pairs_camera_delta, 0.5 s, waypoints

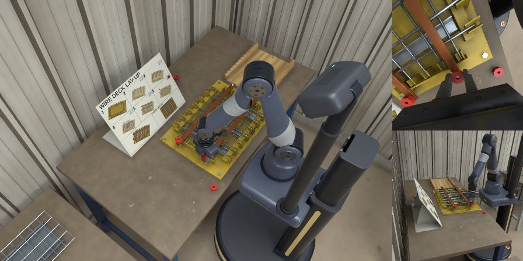R 40 117 1523, 0 58 81, 65 62 -44, 29. Base. Camera 2220, 0 -58 -81

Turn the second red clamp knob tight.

position x=+0 y=+1 z=+0 rotation rx=+0.1 ry=+4.2 rz=+5.8 grip=-29 | base forward=+0 left=+0 turn_left=+0.0
